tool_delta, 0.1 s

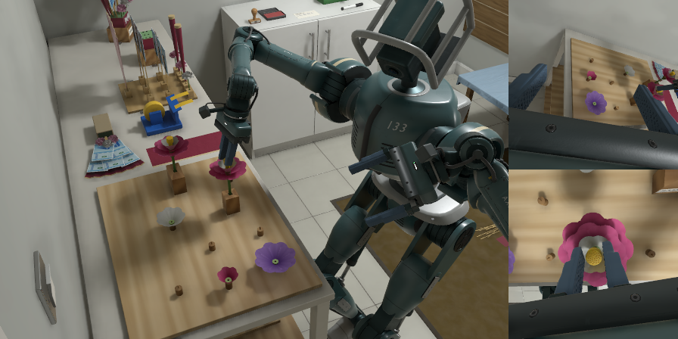R -111 818 1111, -26 95 -15, -51 0 86, 24. L 182 635 734, -89 45 0, -13 -27 95, 110. Base. Camera 1021, -2 61 79, 100 4 0

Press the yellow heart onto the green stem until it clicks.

R503500489500500500500 L500500500
